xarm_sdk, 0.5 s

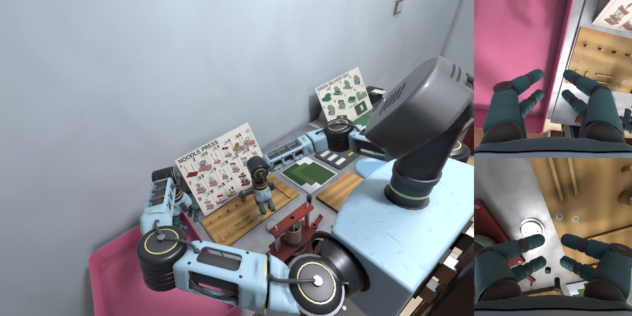R 476 39 84, -1 0 -100, 94 -34 -1, 19, tips 18 -18 109, 19 17 109, -19 18 109, -19 -18 109. L 564 330 175, 0 0 -100, 18 -98 0, 28, tips 18 22 131, 19 -22 131, -19 -23 131, -19 23 131. Base. Camera -33 374 832, 71 -36 -61, -56 -81 -17
right.set_servo_cartesian([476.1, 39.1, 83.9, -179.3, 0.5, 70.4])
right.set_gripper_position(144)
right.move_thumb(18.4, -17.6, 109.3)
right.move_index(18.6, 17.5, 108.8)
right.move_middle(-18.6, 17.6, 108.7)
right.move_ring(-18.6, -17.6, 108.7)
left.set_servo_cartesian([564.5, 329.9, 175.0, 179.9, -0.2, 10.1])
left.set_gripper_position(215)
left.move_thumb(18.3, 22.4, 130.8)
left.move_index(18.6, -22.1, 131.0)
left.move_middle(-18.6, -22.6, 130.8)
left.move_ring(-18.6, 22.5, 130.9)
base.move(0.0, 0.0, 0.0)

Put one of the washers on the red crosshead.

right.set_servo_cartesian([496.9, 37.6, 26.3, -180.0, -0.2, 89.7])
right.set_gripper_position(150)
right.move_thumb(18.4, -17.6, 109.4)
right.move_index(18.6, 17.9, 109.0)
right.move_middle(-18.6, 17.9, 108.9)
right.move_ring(-18.6, -18.0, 108.9)
left.set_servo_cartesian([564.3, 330.0, 175.0, 179.9, -0.2, 10.1])
left.set_gripper_position(217)
left.move_thumb(18.3, 21.9, 130.8)
left.move_index(18.6, -22.0, 130.9)
left.move_middle(-18.6, -22.4, 130.8)
left.move_ring(-18.6, 23.0, 130.9)
base.move(0.1, -0.1, 0.0)
